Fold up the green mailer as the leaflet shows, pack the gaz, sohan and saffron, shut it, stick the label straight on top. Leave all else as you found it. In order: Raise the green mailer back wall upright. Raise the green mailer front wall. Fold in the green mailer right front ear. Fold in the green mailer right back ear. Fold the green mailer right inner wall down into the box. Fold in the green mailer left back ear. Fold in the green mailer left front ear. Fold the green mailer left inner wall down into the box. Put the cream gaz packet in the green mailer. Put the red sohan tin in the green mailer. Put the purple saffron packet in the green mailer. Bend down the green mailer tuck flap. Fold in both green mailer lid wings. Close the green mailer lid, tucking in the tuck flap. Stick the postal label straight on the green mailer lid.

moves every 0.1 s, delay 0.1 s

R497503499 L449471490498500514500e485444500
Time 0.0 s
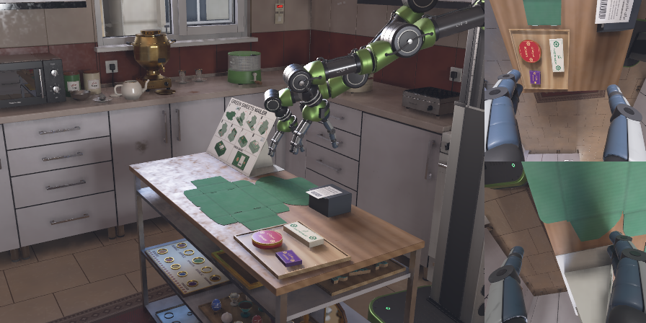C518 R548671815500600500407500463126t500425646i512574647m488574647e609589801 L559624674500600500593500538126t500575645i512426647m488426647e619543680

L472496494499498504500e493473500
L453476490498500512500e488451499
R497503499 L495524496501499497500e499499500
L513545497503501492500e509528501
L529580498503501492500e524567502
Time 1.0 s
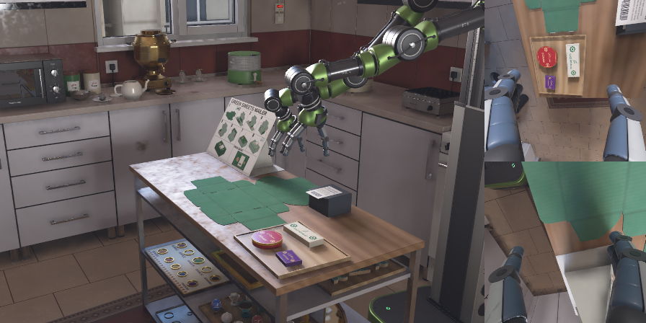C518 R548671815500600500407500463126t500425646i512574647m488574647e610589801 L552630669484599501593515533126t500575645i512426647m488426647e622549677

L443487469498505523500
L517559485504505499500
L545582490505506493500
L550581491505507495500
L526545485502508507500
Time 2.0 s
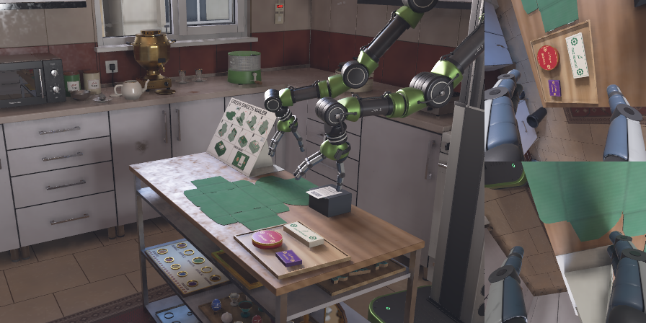C518 R548671815500600500407500463126t500425646i512574647m488574647e610589801 L564648658458590510590541515126t500575645i512426647m488426647e649585675

L543501491496508512500
L546497494496508511500
L548494496496508510500
L549491499496508510500
L548489501495507509500
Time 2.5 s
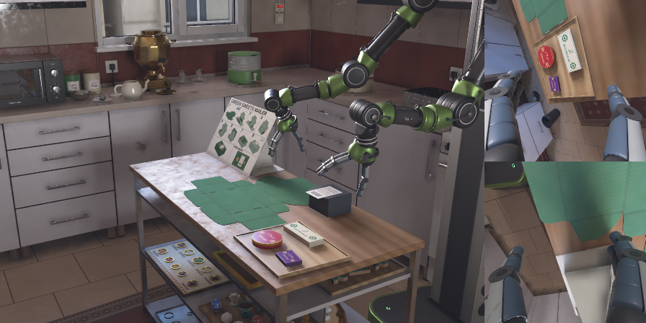C518 R548671815500600500407500463126t500425646i512574647m488574647e609589801 L582646656446583511584554503126t500575645i512426647m488426647e673600681

L547487502495507508500
L544486504495506507500
L541486504496506506500
L536486505497505505500
L531488504497504504500
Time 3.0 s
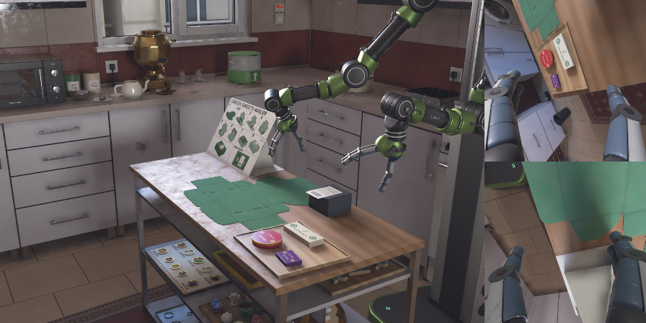C518 R548671815500600500407500463126t500425646i512574647m488574647e609589801 L599640658439578511578562492126t500575645i512426647m488426647e692606687

L526489504497503503500
L521492503498503502500
L515494502
L508497501499501501500
hold
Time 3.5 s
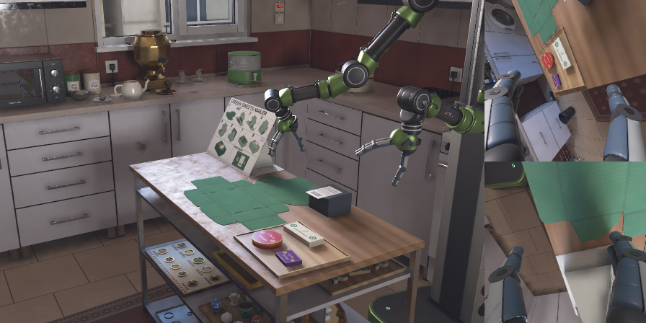C518 R548671815500600500407500463126t500425646i512574647m488574647e609589801 L607636660437577511576564488126t500575645i512426647m488426647e699607691

hold
L499502499
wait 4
L498504498
hold
hold
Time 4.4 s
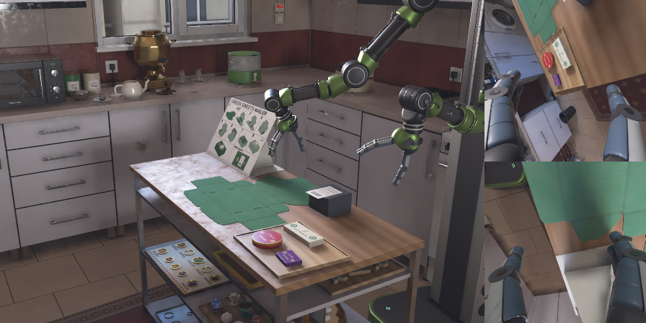C518 R548671815500600500407500463126t500425646i512574647m488574647e609589801 L608636660436577510576564487126t500575645i512426647m488426647e700608691

L498503498
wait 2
R487503489500498507500t500507500i500493500m500493500 Lt500492500i500508500m500508500
R477503478499496515500t500512500i500488500m500488500 Lt500488500i500512500m500512500
R471501466498494521500t500511500i500489500m500489500 Lt500489500i500511500m500511500
R471498457497493524500t500511499i500490499m500490499 Lt500489499i500511499m500511499
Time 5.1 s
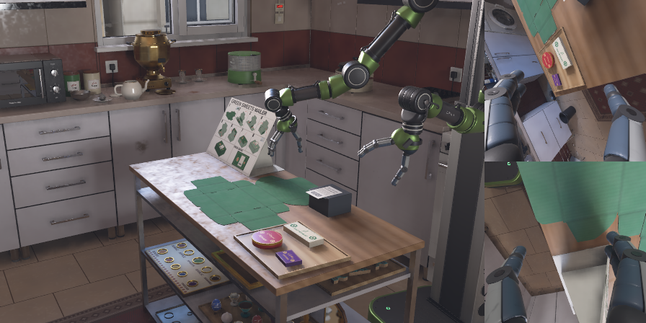C518 R545671812492600499408492461114t500434646i512564647m488564647e613591799 L608636660437577510576564487113t500566646i512436647m488436647e700608691

R478491448495493524500t500511500i500489500m500489500 Lt500489500i500511500m500511500
R487485439493494524500t500511500i500489500m500489500 Lt500489500i500511500m500511500
R499479435492494522500t500512500i500488500m500488500 Lt500488500i500512500m500512500
R510474434491494519500t500507500i500496500m500496500 Lt500497500i500501500m500501500
R520471437491494516500t500506500i500496500m500496500 Lt500493500i500505500m500505500
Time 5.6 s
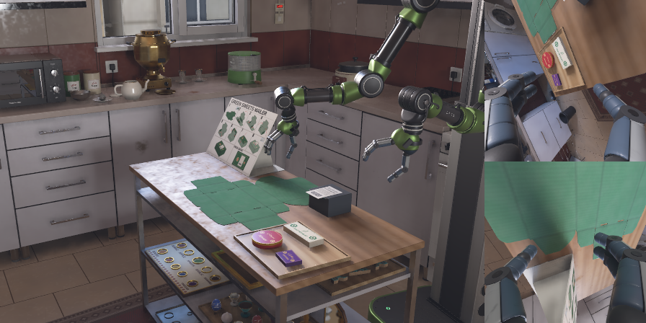C518 R538666791462592490419462455081t500450646i512549647m488549647e629600793 L608636659437577510576564487081t500550646i512452647m488452647e700608691

R528468440491495513500t500502500i500497500m500497500 Lt500497500
R535467445491495511500t500504500i500496500m500496500 Lt500496500
R539465449490494509500t500502500i500498500m500498500 Lt500498500
R544464453490494508500t500512499i500492500m500492500 Lt500488499i500508500m500508500
R547462457490494507500t500501500i500498500m500498500 Lt500498500i500503500m500503500
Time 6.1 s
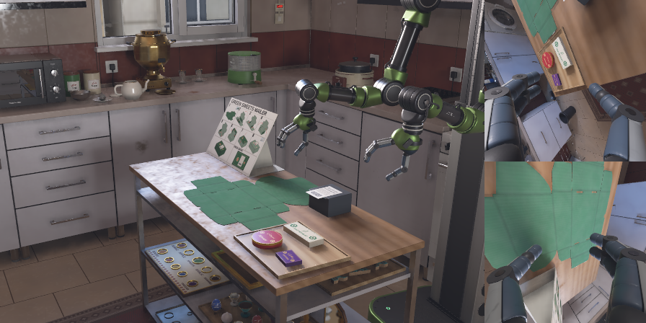C518 R550652768448583477430444455073t500455646i512545647m488545647e648606792 L608636659437577510576564487073t500545646i512455647m488455647e700608691

R549461461490494506500t500506500i500494500m500494500 Lt500494500i500505500m500505500
R548463466491494505500t500495500i500502500m500502500 Lt500505500i500498500m500498500
R535473476493495503500
R520486487 Lt500504500i500498500m500498500
Ri500501500m500501500
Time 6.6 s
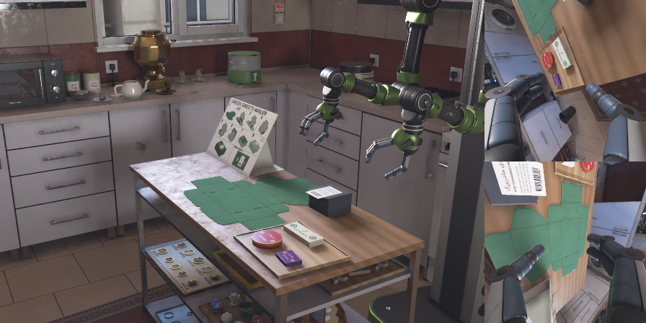C518 R568638755445575464438434457069t500457645i512542647m488542647e662608796 L608636659436577510575564487068t500543645i512458647m488458647e700608691

hold
R499502499
hold
hold
B499502498
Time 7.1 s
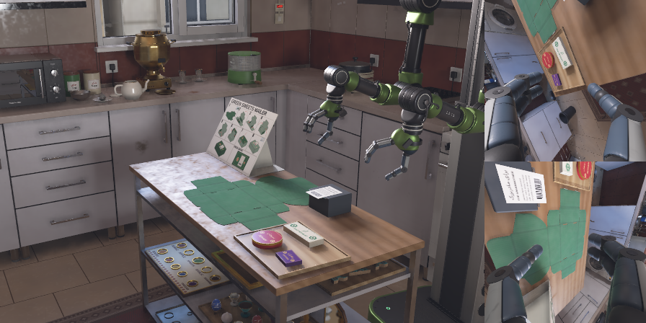C518 R569637754445575463439434457070t500456645i512543647m488543647e662608796 L608636659437577510576564487069t500544646i512457647m488457647e700608691

B498506495
B497510491
B495515487
B494519484
B492524480
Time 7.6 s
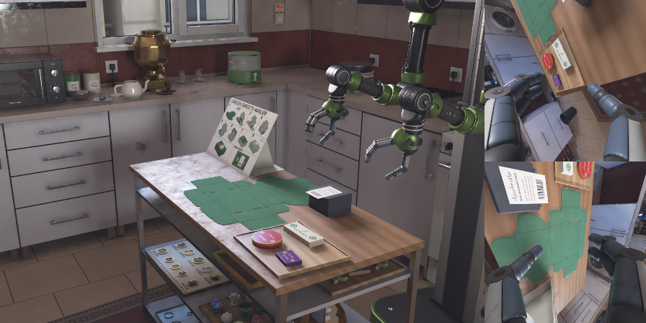C518 R572637755444575464437434459070t500456645i512543647m488543647e668608793 L608636659437577512575564485069t500544646i512457647m488457647e702608687

B491528476
B490532472
B489536469
B488540466
B487543462
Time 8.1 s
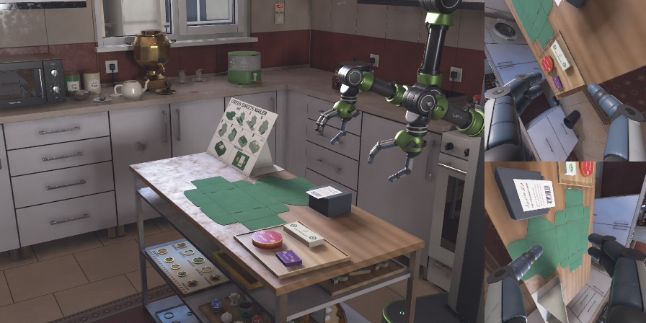C518 R582637754441575469434434465070t500456645i512543647m488543647e679608785 L610636656438577517574564479069t500544646i512457647m488457647e705608677

B486547459
B485551456
B484554454
B483557451
B482560448
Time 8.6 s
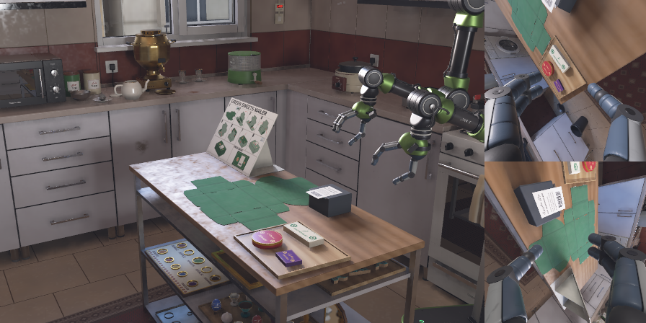C518 R601637751437575479429434476070t500456645i512543647m488543647e704608763 L612636650442577527569564467069t500544646i512457647m488457647e709608652

B482563446
B481565444
B481568442
B480570440
B480572438
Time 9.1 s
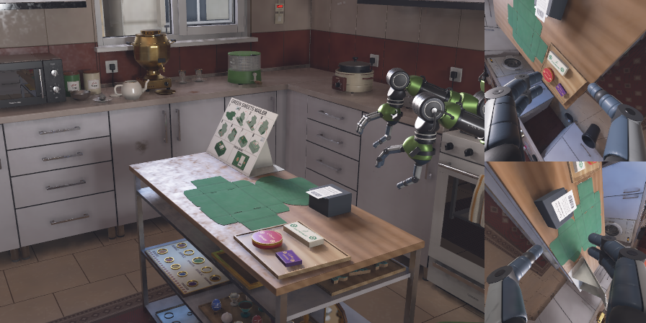C518 R622637743434575492426434490070t500456645i512543647m488543647e727608734 L613636642448577538562564454069t500544646i512457647m488457647e710608624

B482574434
L502502492501500500500 B481575435
B479576437
B478577436
B478576435
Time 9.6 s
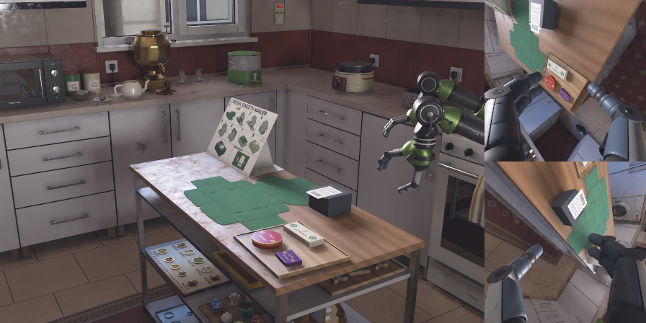C518 R645637729434575508426433507070t500456645i512543647m488543647e746608696 L613636632458576549549564441069t500544646i512457647m488457647e704608593

R496504503500500500500 B478576434
R496504504 B479576434
B479576434
R498501499 B479576435
B479575436
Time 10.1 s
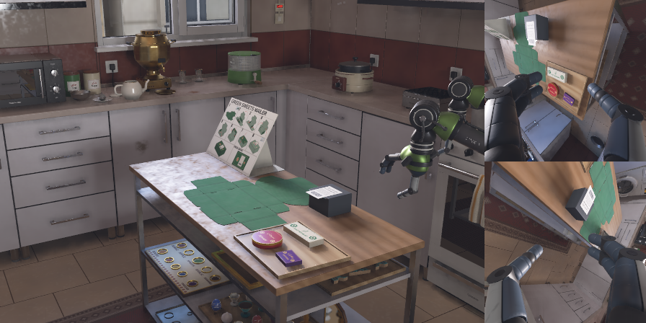C518 R662637714437575521429433523070t500456645i512543647m488543647e753608663 L610636626470577557536564432069t500544646i512457647m488457647e693608570

B480576436
B480575437
B479572438
B480569440
B480566442
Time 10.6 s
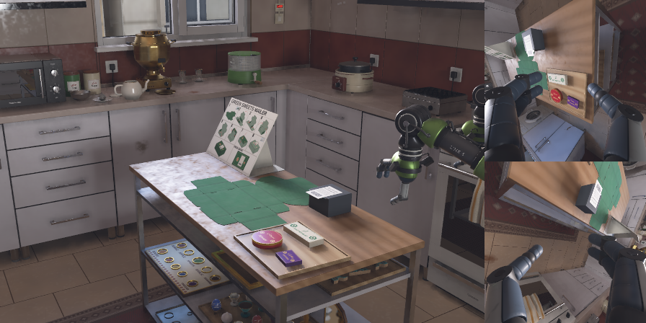C518 R675637691444575535436434538070t500456645i512543647m488543647e755608620 L605637617484577562520564426069t500544646i512457647m488457647e675608543

B481564444
B482562446
B483560449
B484557451
B484554454
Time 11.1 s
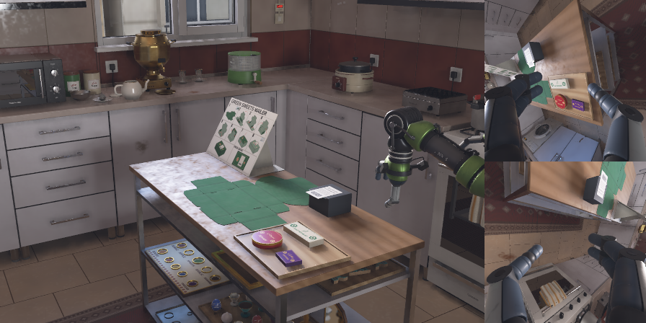C518 R684637668452575547446433551070t500456645i512543647m488543647e746608579 L600637611497577564503564423069t500544646i512457647m488457647e650608523

B485551457
B485547460
B487543463
B488539466
B490536469
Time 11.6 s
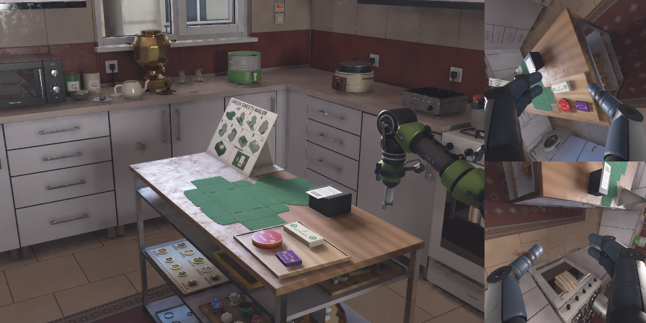C518 R690636650459574553455433558070t500456645i512543647m488543647e735608556 L598635606506576564491565424069t500544646i512457647m488457647e632608514

B491532472
B492528476
B492523480
B493518483
B494514487
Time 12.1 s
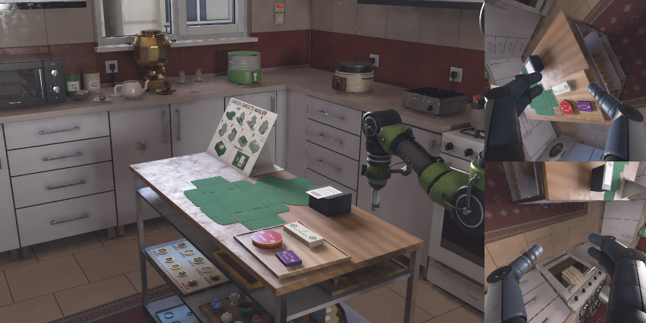C518 R688637641465575556459433562070t500456645i512543647m488543647e727608544 L592637606513577563485564425069t500544646i512457647m488457647e622608510

B496510491
B498506495
hold
hold
hold
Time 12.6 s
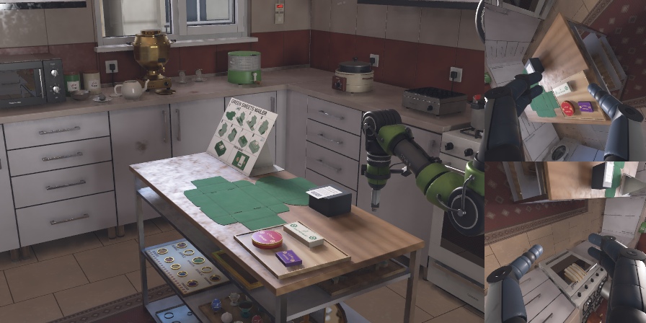C518 R688637639466575557461433563070t500456645i512543647m488543647e726608541 L592637605514577563483564425069t500544646i512457647m488457647e619608509

hold
hold
hold
hold
hold
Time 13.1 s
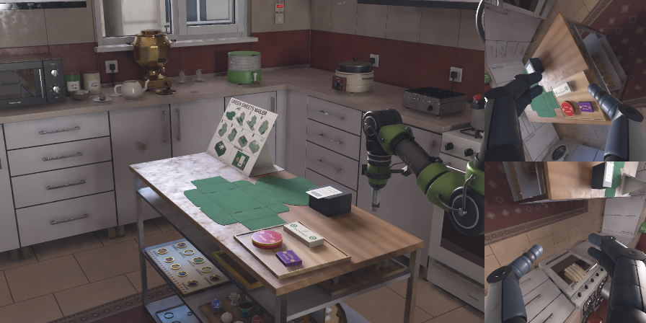C518 R689637638466574557461433563070t500456645i512543647m488543647e726608541 L592636605514577563483564425069t500544646i512457647m488457647e619608509

hold
hold
hold
hold
hold
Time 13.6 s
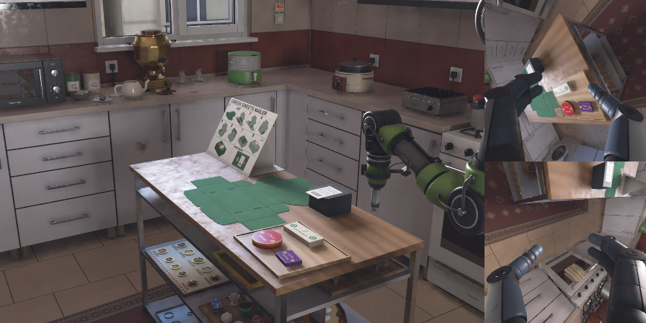C518 R689637639466574557461433563070t500456645i512543647m488543647e726608541 L592636605514577563483564425069t500544646i512457647m488457647e619608509

hold
L498502501 B500502499
B499505497
B498510493
B498514490
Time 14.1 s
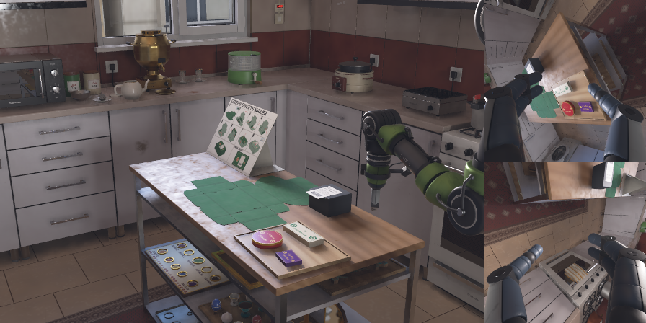C518 R689637638466575557461433564070t500456645i512543647m488543647e724608539 L592636605514577563483564425069t500544646i512457647m488457647e618608509

B498518488
B497522485
B496527482
B496531479
B495535477
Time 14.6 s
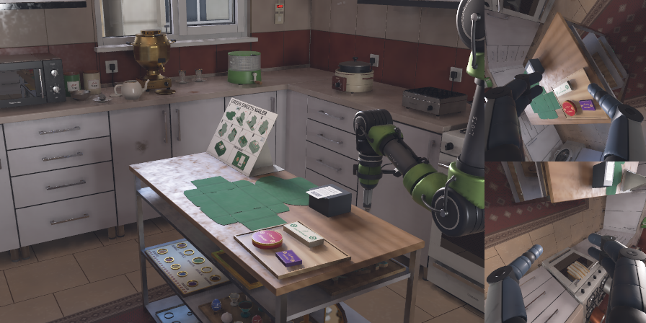C518 R685637632470574559465433566070t500456645i512543647m488543647e716608532 L587636605518577562478564427069t500544646i512457647m488457647e607608507

B495538475
B494542472
B494546469
B494549467
B494552465
